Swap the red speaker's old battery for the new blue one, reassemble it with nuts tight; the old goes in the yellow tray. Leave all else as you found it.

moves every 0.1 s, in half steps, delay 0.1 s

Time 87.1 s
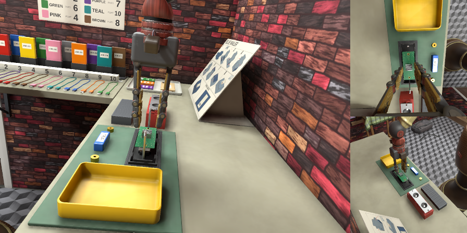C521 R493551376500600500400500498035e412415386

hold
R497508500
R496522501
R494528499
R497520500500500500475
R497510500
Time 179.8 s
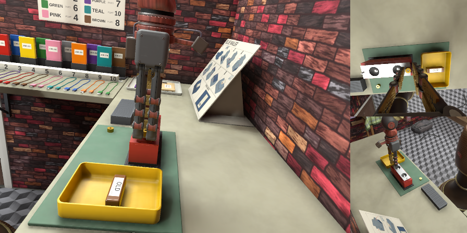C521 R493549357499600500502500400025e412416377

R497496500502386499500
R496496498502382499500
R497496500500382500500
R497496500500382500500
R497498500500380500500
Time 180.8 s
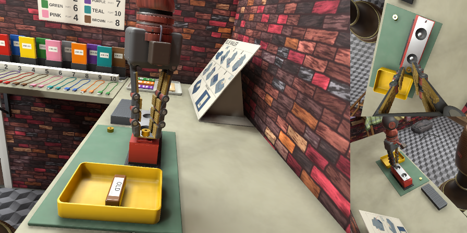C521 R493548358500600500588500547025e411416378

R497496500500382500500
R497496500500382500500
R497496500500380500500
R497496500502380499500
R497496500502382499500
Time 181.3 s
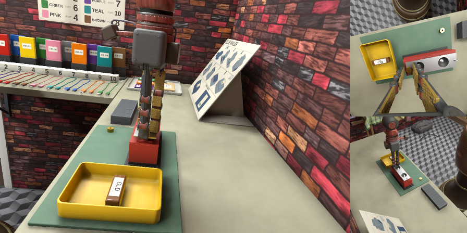C521 R494548358500600500503500600025e411416378

R496498498500382500500
R498496497500382500500
R499496498500382500500
R499496498502382499500
R497498500502380499500
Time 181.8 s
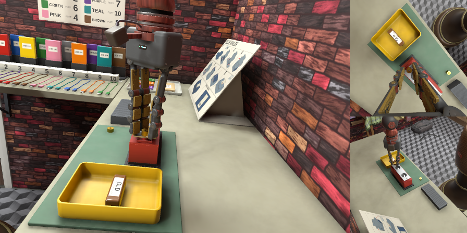C521 R494548358500600500416500553025e411416377

R497496500500380500500
R497496500500382500500
R497496500502382499500
R496498498502382499482
R496496498500380497500
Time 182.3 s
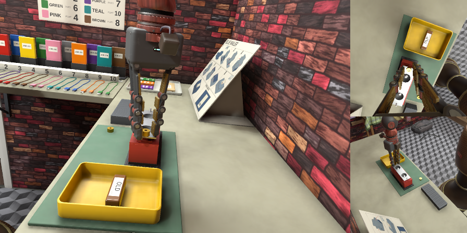C521 R494548358500600501412500453025e412416377

R497496500499388498500
R497496500500428500500
hold
R496496498500496500500
hold
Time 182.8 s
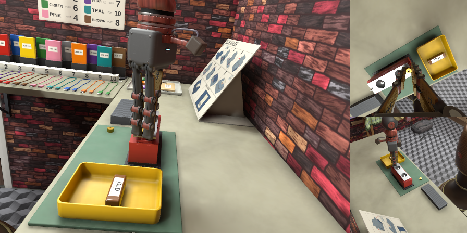C521 R494548358500600500457500410015e411416377

R496496498500500500500
hold
hold
R496496498500548500500
R496496498500594500500
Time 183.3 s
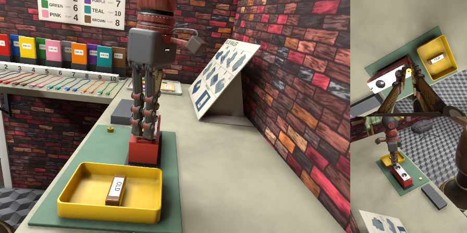C521 R494548358500600500455500411014e411416377

R496496498500618500500
R496496498500618500500
R497496500498618501500
R497496500498618501500
R497496500500618500500
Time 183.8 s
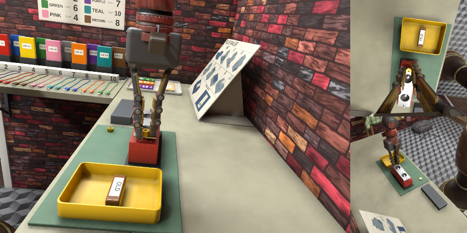C521 R493549357500600500400500492014e411416377

R497496500500620500500
R497496500500620500500
R498496501500618500500
R500496500500618500500
R500496500500618500500
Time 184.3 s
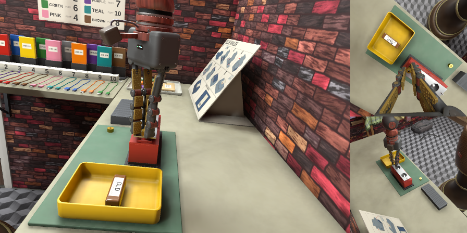C521 R493549358500600500443500582014e411416377

R499496498499620498500
R499496498499620498500
R499496498499618498500
R499496498500618500500
R498496497499620498500
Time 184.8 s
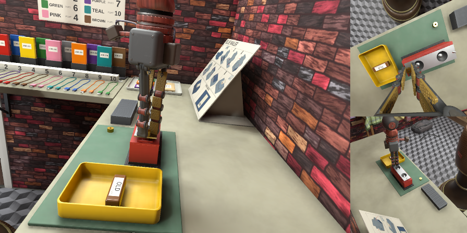C521 R493549358500600500542500591014e411416378

R498496497499620498500
R499496496499618498500
R499496496500618500500
R498496494500618500500
R496496495499620498500
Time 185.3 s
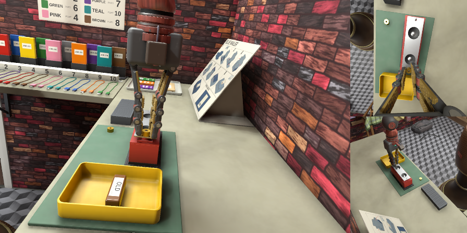C521 R493549358499600500600501509014e412416378

R496496495497620500500
R496496495498618501500
R496496495498618501500
R496496495498620501500
R496496495498620501500
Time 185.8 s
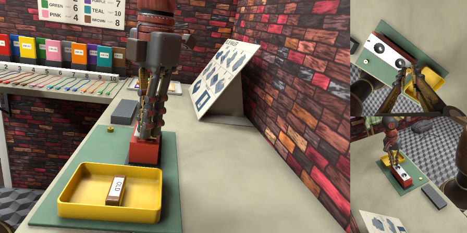C521 R494549358500600500557500418014e411416377

R494496495500612500510
R494496495500572500500
hold
R495496496498504501500
R495496496498492501500
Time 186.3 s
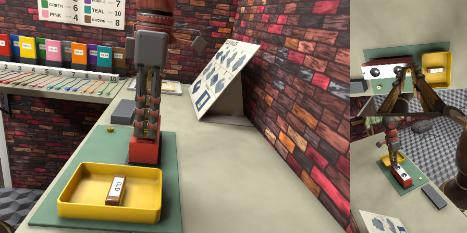C521 R494549358500600501497501400016e411416377

R496496498500452500500
R497498500500410500500
R497498500500386500500
R497498500500382500500
R497496500500382500500
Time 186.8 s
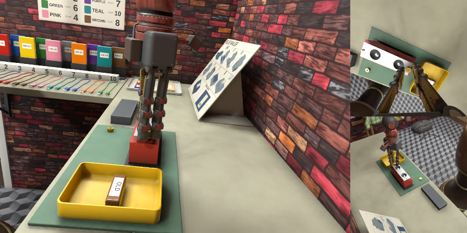C521 R493549358500600500556500417024e411416377

R497496500500382500500
R497496500500380500500
R499496498500380500500
R499496498500382500500
R496496498501382502500
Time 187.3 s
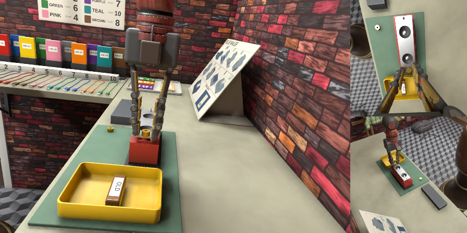C521 R494549358500600499600500507024e411416378

R496496498501382502500
R497496500502382499500
R497496500502382499500
R496496498500380500500
R499496498500380500500
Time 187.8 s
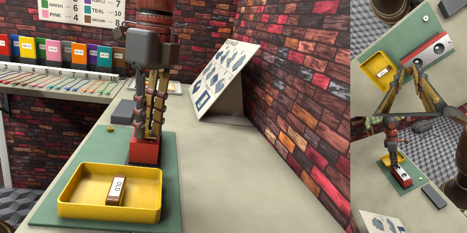C521 R493549358500600500544500590024e411416378

R499498498500382500500
R497498500502382499500
R497496500502382499500
R497496500500382500500
R497496500500382500500
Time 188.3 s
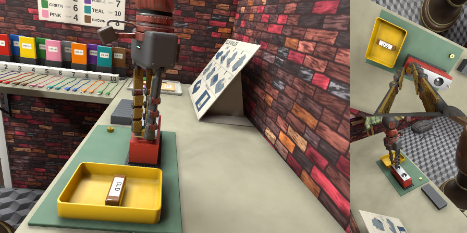C521 R493549358500600500445500583024e411416377

R497496500500380500500
R496496498502380499500
R496496498502382499500
R497498500500382500500
R499496498500382500500
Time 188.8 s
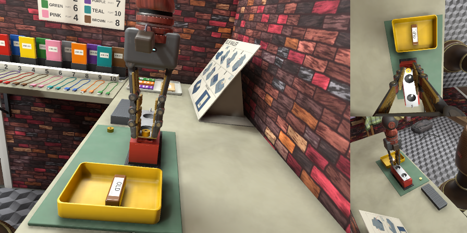C521 R493549358500600501400500494024e411416377

R497496500502380499482
R497496500502382499500
R497496500502390499500
R497496500500428500500
R499496498500470500500
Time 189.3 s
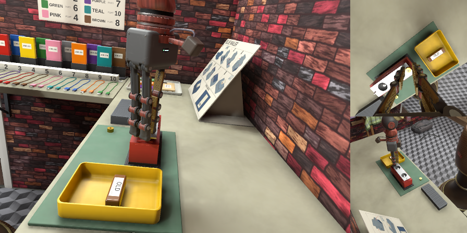C521 R493549358499600501452500413019e411416377

Re512502496
hold
hold
hold
R496496498499544498500
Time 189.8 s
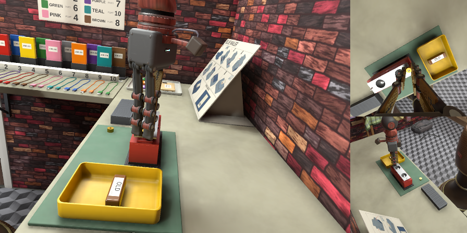C521 R494549358499600501457500410014e412416377

R496496498499588498500
R495496496500612500500
R498496497500612500500
R496498498498612501500
R496498498498612501500
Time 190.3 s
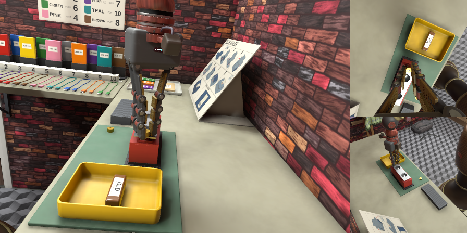C521 R494549358500600501406501466014e412415377

R496496498500612500500
R496496498500612500500
R496496498500612500500
R496496498500612500500
R496496498500612500500
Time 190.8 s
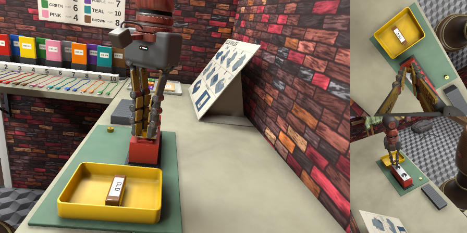C521 R494549358501600500420501560014e411415377

R496496498501612502500
R496498498501614502500
R496498498498614501500
R496498498498614501500
R497496500500610500500
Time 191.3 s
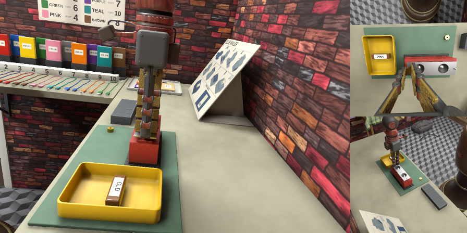C521 R493549358500600499505501600014e411415377

R499496498500598500500
R499496498500580500500
R499496498500550500500
hold
hold
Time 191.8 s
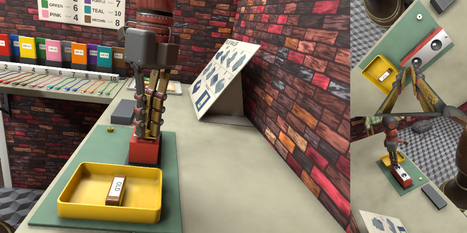C521 R493549358500600500565500576014e412416377

R500496497499502498500
hold
hold
R500496497499530498500
R500496497499554498500
